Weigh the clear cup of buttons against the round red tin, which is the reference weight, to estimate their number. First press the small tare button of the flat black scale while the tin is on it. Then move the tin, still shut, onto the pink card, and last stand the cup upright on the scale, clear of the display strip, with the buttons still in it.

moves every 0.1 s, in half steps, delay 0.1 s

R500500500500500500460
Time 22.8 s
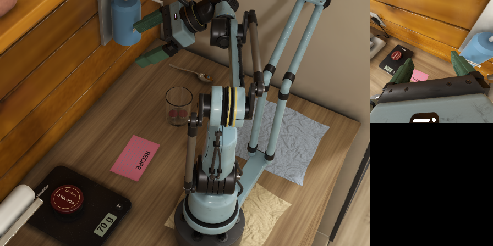C549 R483728507418557500492489599094

R497506491500500500460
R495516477500500498460
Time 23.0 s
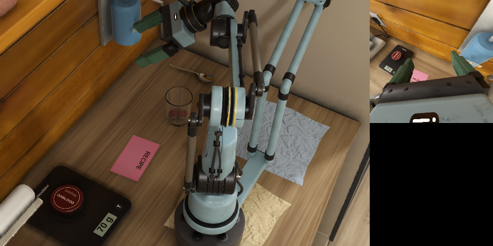C549 R483728507418557500492489599094

R491532454501498494500
R486548431500498488500
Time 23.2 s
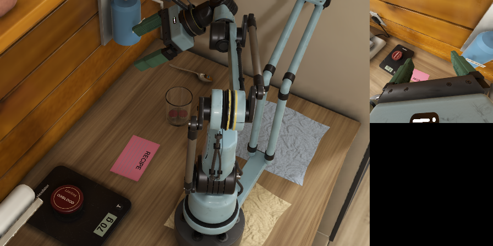C549 R483730504418558500492488599094

R483562414501496480460
R484568406500494472460
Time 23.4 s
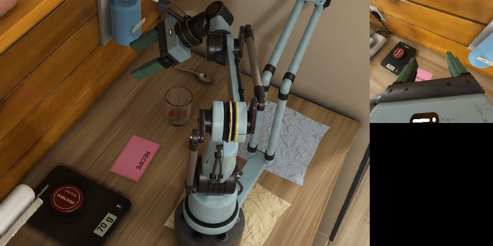C549 R481735497421561499490489599066

R484572404501490466460
R484572404502490464460
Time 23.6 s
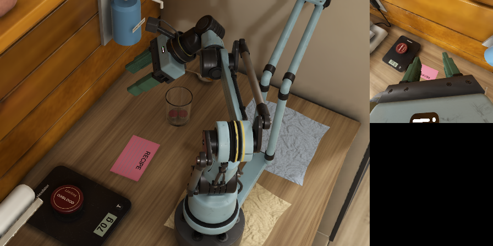C549 R479743486430571497486490598052

R486572405501490466460
R488574405501492466463
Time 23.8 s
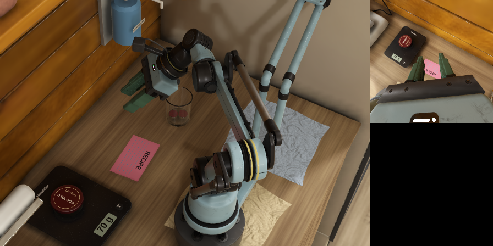C549 R478749479436577496483491598030

R488574407502492464500
R488574407502492464500
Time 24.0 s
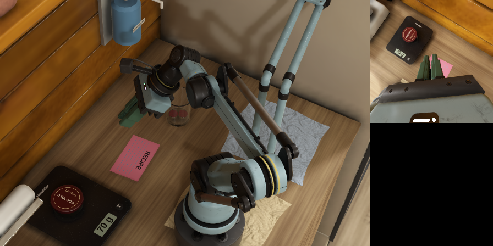C549 R476758468448585495478493597000

R488574409502492464500
R487576411501492466500
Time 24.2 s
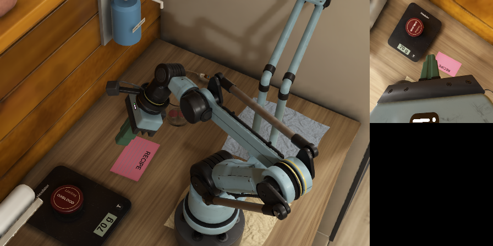C549 R475765459459591494475495597000

R487576415501492470500
R488576419500494476500
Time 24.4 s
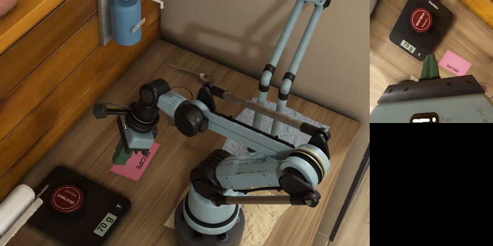C549 R474772451469595494472497596000

R492568436498496484500
R495556457500498490500
